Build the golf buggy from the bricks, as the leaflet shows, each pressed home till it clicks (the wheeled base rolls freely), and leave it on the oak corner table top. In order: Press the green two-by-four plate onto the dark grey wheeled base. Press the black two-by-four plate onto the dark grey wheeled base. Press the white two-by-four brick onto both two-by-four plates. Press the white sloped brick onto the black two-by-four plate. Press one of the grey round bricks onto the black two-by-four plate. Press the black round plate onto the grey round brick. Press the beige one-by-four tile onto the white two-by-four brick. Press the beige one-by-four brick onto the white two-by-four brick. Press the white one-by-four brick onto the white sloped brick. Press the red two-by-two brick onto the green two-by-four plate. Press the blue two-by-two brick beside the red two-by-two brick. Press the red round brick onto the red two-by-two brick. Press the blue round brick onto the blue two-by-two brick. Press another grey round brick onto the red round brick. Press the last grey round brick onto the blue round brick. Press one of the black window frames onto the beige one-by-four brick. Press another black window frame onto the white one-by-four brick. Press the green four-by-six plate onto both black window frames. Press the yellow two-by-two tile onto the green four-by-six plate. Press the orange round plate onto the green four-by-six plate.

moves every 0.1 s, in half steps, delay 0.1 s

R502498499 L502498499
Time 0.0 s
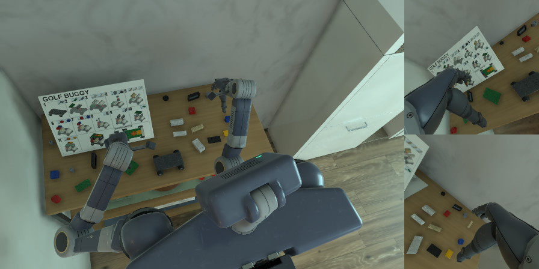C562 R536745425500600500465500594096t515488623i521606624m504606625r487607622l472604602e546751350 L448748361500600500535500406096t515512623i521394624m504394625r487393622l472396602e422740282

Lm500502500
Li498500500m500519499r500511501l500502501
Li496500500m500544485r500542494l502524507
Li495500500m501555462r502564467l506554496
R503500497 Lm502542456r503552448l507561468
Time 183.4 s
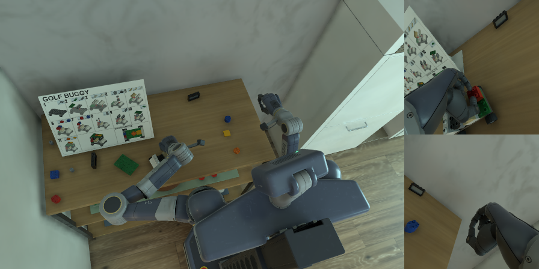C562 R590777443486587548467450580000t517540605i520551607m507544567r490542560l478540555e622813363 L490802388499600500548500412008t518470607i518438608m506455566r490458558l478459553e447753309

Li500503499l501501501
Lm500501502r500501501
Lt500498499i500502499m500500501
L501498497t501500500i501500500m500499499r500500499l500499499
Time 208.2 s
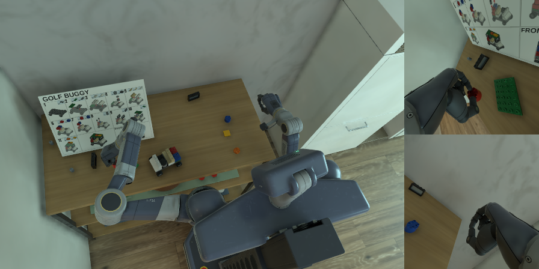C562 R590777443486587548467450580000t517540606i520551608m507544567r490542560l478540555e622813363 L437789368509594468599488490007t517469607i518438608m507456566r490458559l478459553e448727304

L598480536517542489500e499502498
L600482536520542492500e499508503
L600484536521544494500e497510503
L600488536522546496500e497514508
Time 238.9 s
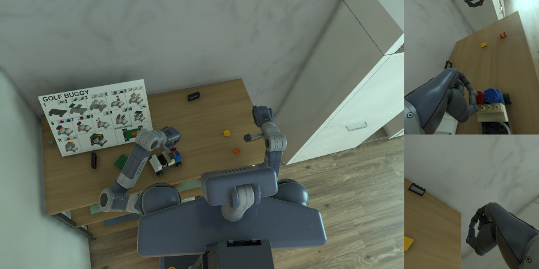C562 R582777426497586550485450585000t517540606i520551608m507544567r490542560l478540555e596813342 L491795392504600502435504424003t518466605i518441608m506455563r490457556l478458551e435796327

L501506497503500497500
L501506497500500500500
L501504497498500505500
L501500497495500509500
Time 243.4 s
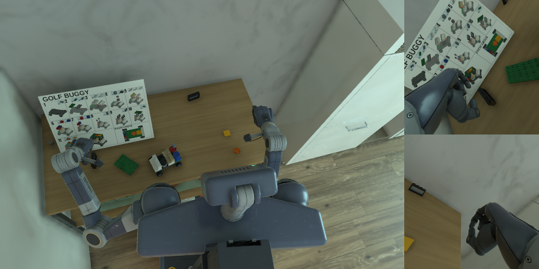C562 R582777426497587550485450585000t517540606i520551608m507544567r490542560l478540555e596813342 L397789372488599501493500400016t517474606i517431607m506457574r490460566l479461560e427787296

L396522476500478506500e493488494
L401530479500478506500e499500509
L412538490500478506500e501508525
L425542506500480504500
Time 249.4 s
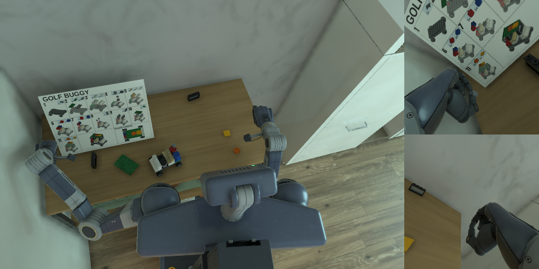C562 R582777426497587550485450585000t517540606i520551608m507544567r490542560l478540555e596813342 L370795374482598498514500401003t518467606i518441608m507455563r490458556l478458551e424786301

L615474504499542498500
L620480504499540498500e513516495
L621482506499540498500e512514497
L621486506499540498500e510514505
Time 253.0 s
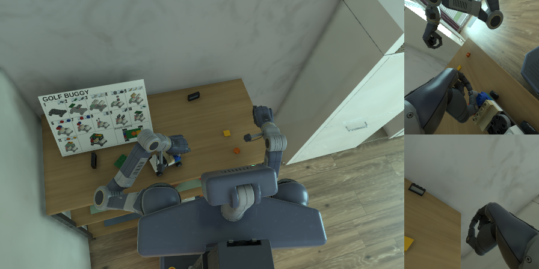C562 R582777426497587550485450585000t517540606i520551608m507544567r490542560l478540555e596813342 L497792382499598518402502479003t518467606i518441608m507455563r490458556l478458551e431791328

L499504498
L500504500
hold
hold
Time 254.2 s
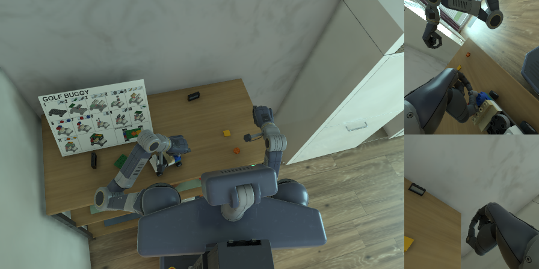C562 R582777426497587550485450585000t517540606i520551608m507544567r490542560l478540555e596813342 L497793382498598518402502479003t518467606i518441608m507455563r490458556l478458551e431791328

L502502499
L501504497
L501506497
hold
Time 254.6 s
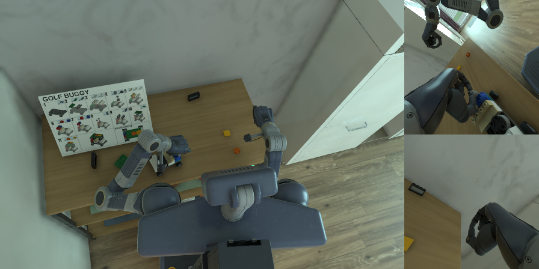C562 R582777426497587550485450585000t517540606i519551607m507544567r490542560l478540555e596813342 L497793382499598518402502479003t518466606i518441608m507455563r490458556l478458551e431791328

L500502500
hold
hold
hold
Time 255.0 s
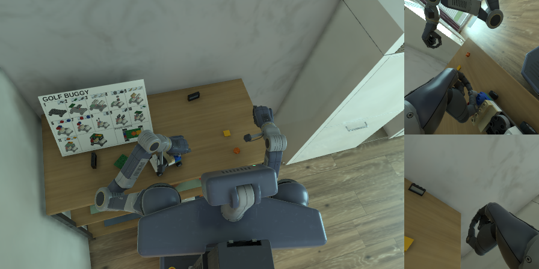C562 R582777426497586550485450585000t517540606i519551607m507544567r490542560l478540555e596813342 L498793382499598518402502479003t518466606i518441608m507455563r490458556l478458551e431791328

L499504498
L499508498t500492497i502510494r500499500
L500510500501500497500i502511494
L500510500504500494500
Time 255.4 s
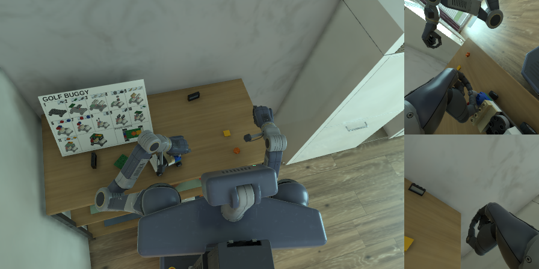C562 R582777426497587550485450585000t517540606i519551607m507544567r490542560l478540555e596813342 L497794382499598518402503479003t517466606i518441608m507455563r490458556l478458551e432793326

Lt501492497
hold
L500502500497500503500
Ri500498499 L500498500496500506500
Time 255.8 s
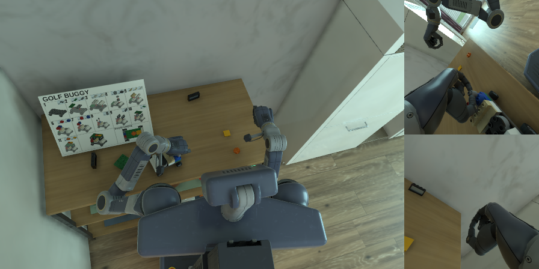C562 R582777426497586550485450585000t517540606i519551607m507544567r490542560l478540555e596813342 L498795382501598519402505479003t517466606i518441607m507455563r490457556l478458551e432793326

hold
hold
hold
Lt501496498i501506497
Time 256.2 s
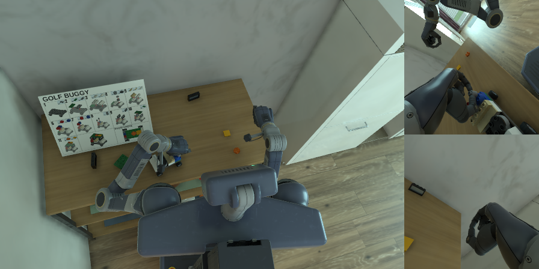C562 R582777426497587550485450585000t517540606i519551607m507544567r490542560l478540555e596813342 L497794382499598518402503479003t517467606i518441608m507455563r490457556l478458551e432792327

Lt500500499i500501500
L501498497498500501500t500502500i500499500
Lt500504501i500497500
Lt500504501i500496500
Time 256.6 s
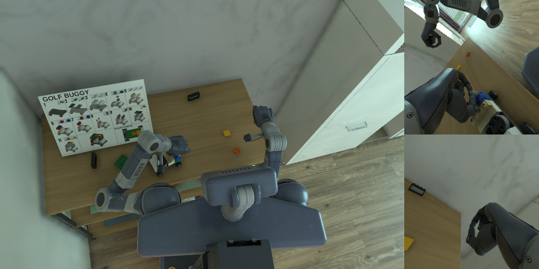C562 R582777426497586550485450585000t517540606i519551607m507544567r490542560l478540555e596813342 L497794382498599517402502479005t517468606i518440608m507455563r490457556l478458551e432792328

Lt500507501i499492500m500501503r500501502l500501501
Lt500505501m500500506r500501504l501502505
Lt500503500m500502507l500501503
Lt500500499m500500506r500501506l501501505
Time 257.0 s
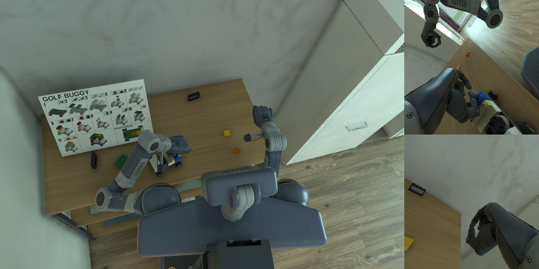C562 R582777426497586550485450585000t517540606i519551607m507544567r490542560l478540555e596813342 L497794382498599517402502479016t517475607i517432608m507456567r490458559l478460554e432792328

Lm500500505l500501504
Lr500501505
Lm500500503r500500502l500501502
Lr500500502
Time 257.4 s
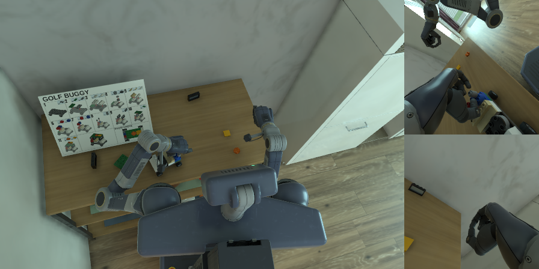C562 R582777426497587550485450585000t517540606i519551607m507544567r490542560l478540555e596813342 L497794382498599517402502479016t517475606i517431608m507456573r490459565l478461558e432792328

L499496498l501500501
L499494498
L502494499e493490503
L502490499
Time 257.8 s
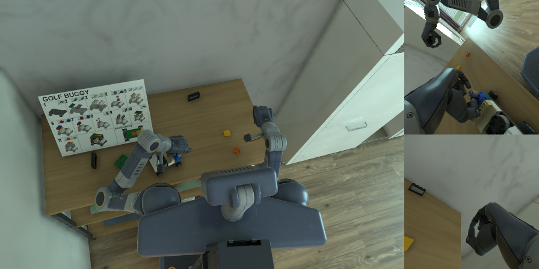C562 R582777426497587550485450585000t517540606i519551607m507544567r490542560l478540555e596813342 L497794382499599517402502479015t517475606i517431608m507457574r490459566l479461559e431791328

L501482497
L502472506500496500500
L504464522500486500500
L510464548497470499500
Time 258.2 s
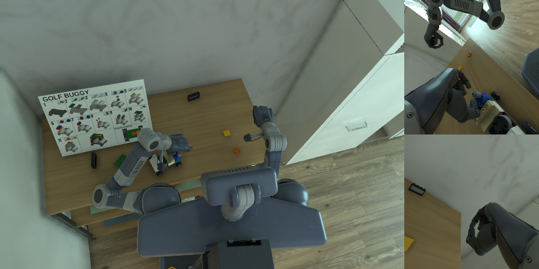C562 R582777426497586550485450585000t517540606i519551607m507544567r490542560l478540555e596813342 L497790383498599517403502477015t517475606i517431608m507457574r490459566l479461559e429788331

L515466576496452500500
L519474598495440498500
L522482610497436497500
L521488614497434497500e530456576
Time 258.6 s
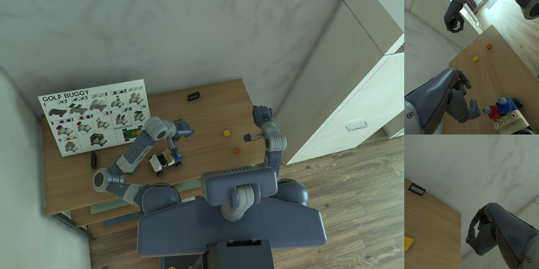C562 R582777426497587550485450585000t517540606i519551607m507544567r490542560l478540555e596813342 L501782402494599511419501441015t517475606i517431608m507457574r490459566l479461559e432776350

L520494615497434497500e538456573
L520502617499434496500e549464569
Rt500502499 L521508619499434496500e561470566
L518512617500434496500e567472562
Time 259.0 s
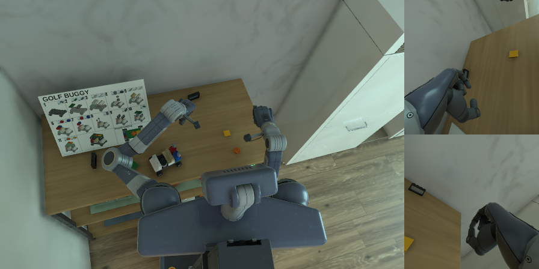C562 R582777426497586550486450585000t517540606i519551607m507544567r490542560l478540555e596813342 L505782428493600503458500409015t517475606i517431608m507457574r490459566l479461559e443767366

L518518616500434496500e577474558
Ri501498499 L518528616502434495500e586474554
L519538613502434495500e596474548
L515546599502436495500
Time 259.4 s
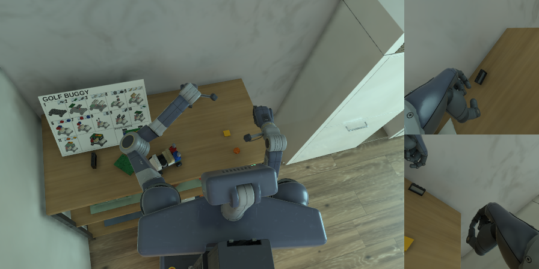C562 R582777426497587550486450585000t517540606i520551607m507544567r490542560l478540555e596813341 L510787454496600499507499400015t517475606i517431608m507457574r490459566l479461559e462761378

L511556584502444495500
L508562564503456497500
L503558535504474500500
L499544513
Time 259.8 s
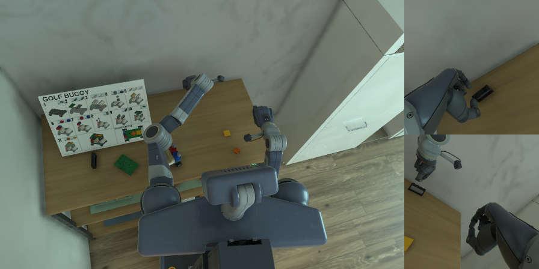C562 R582777426497587550486450585000t517540606i520551607m507544567r490542560l478540555e596813341 L513799471500600499543499410015t517475606i517431608m507457574r490459566l479461559e480759382

L496524501
hold
hold
hold
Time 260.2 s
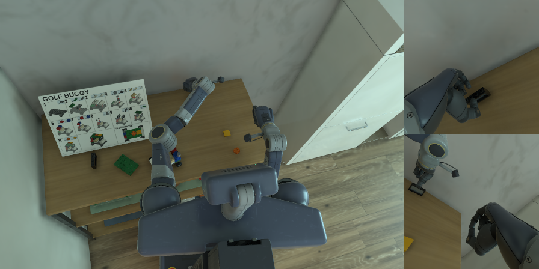C562 R582777426497586550485450585000t517540606i520551607m507544567r490542560l478540555e596813341 L513803472500600500545500411015t517475606i517431608m507457574r490459566l479461559e481760382

hold
L497512497500498500500t500498500i500503500
L496526495500496500500t500495500i500505500
L496526495500496500500
L497518497i501505500
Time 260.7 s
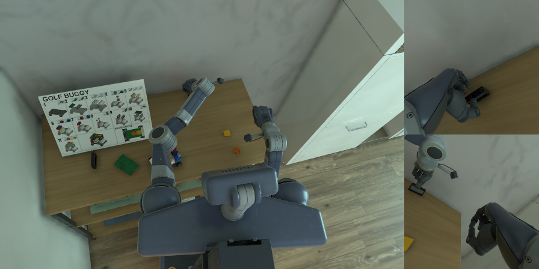C562 R582777426497587550486450585000t517540606i520551607m507544567r490542560l478540555e596813341 L512806472500600500546500411013t517473606i517434608m507457574r490459566l479461559e481762382

L499508498i501505500
Lt500499500i501505500
Lt500498500i500505500
Lt500497500i500505500
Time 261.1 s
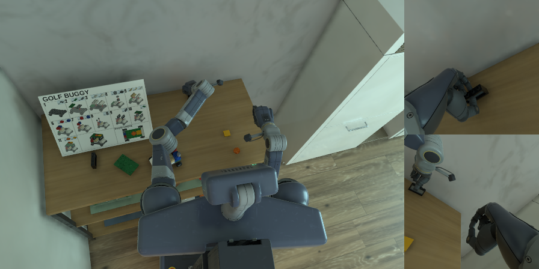C562 R582777426497587550486450585000t517540606i520551607m507544567r490542560l478540555e596813341 L512809472500600500547500412006t517469606i518440608m507457574r490459566l479461559e481763381

Lt500499499i500502499
Lt501496498i501504497m500500497r500500498l500500498
Lt501493496i502507495r500500497
L499492496t501492496m500500497l501500497
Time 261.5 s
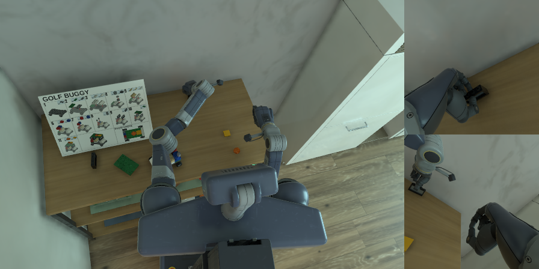C562 R582777426497587550486450585000t517540606i520551607m507544567r490542560l478540555e596813341 L512809472500600500547500412004t518468606i518442608m507457573r490459565l479461558e481763381

L498482494t501492497i502509496m500500497r500500497
L492472480m500500497r500500497l501500498
L486466460m500500497l500500498e452504493
L478458438499506498500i500509495m500500497r500500497l500500498e430512487
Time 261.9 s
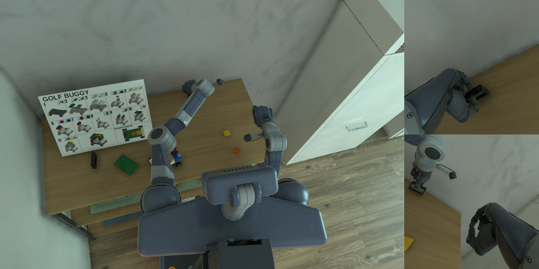C562 R582777426497587550486450585000t517540606i520551607m507544567r490542560l478540555e596813341 L511805469499600500547501412003t518467606i520442608m507456569r490459562l480461556e475763381

L472450423499516498500e418516478
L472448412498528501500m500500497r500500497l500499498e412516468
L474452407498540501500e414516463
L473456405498546501500m500500497r499499498l500499498e418520455
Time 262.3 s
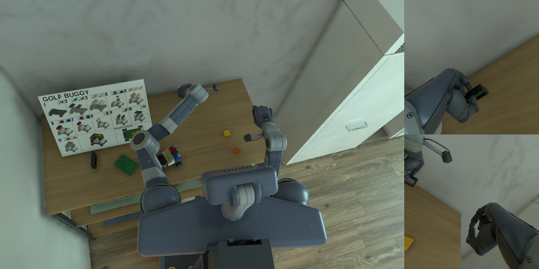C562 R582777426497586550485450585000t517540606i520551607m507544567r490542560l478540555e596813341 L505794452500600501532501405003t518467606i518442608m507456566r491460559l479460553e456767374

L473456405498548501500e425516452
L475458404497550499500e430514448
L474462403497552499500m500499499r500499499l500499499e436512446
L474464403498554501500e444514445
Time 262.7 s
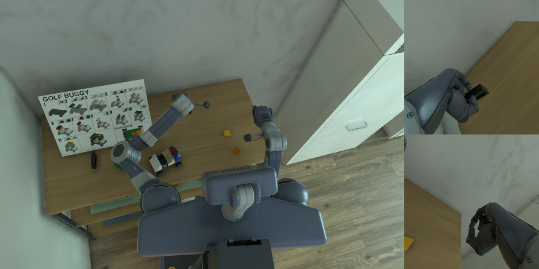C562 R582777426497586550485450585000t517540606i520551607m507544567r490542560l478540555e596813342 L500785431500600501496501400003t518467606i518442608m507456563r490459557l479459552e440770362

L476466402498556501500e449514443
L476470400498556501500r500499499e455516440
L475476398497556499500e464518441
L475484398497560499500e469524437
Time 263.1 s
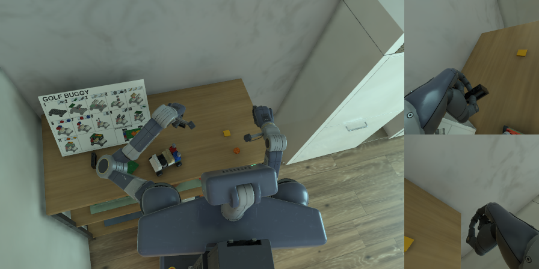C562 R582777426497587550485450585000t517540606i520551607m507544567r490542560l478540555e596813341 L494778409499600501456500410003t518467606i518442608m507455563r490458556l478459551e430774349

L475496398498562501500e477530436
L477516404498562501500e490542435
L480534417497556499500e500550435
L488544447497536499500e509546447
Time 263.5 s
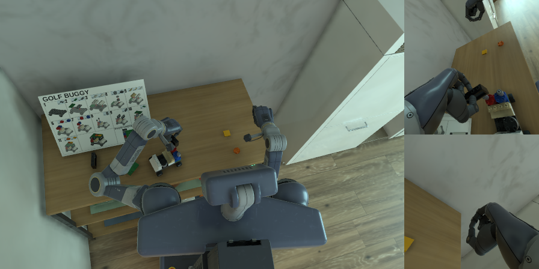C562 R582777426497587550485450585000t517540606i520551607m507544567r490542560l478540555e596813341 L489780388499600501421500439003t518467606i518442608m507455563r490457556l478459551e427783334

L496546474497516499500e513538463
L501528491500506500500
L501508497500502500500
hold
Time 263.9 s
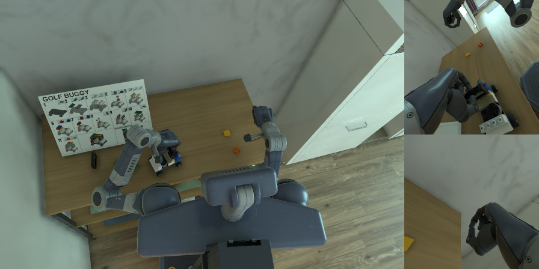C562 R582777426497587550485450585000t517540606i520551607m507544567r490542560l478540555e596813342 L487787383500600500414500449003t518467606i518442608m507455563r490457556l478459551e429789328

hold
Ri500499499 L501508497501500497500
L499516498503502497500
L500512500
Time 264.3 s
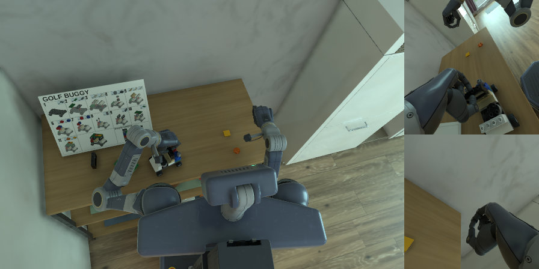C562 R582777426497587550485450585000t517540605i520551607m507544567r490542560l478540555e596813342 L487789383501600501414501450003t518467606i518442608m507455563r490457556l478459551e430791326

L500506500
L502504499
Ri500498499 L501504497
Lt500493496
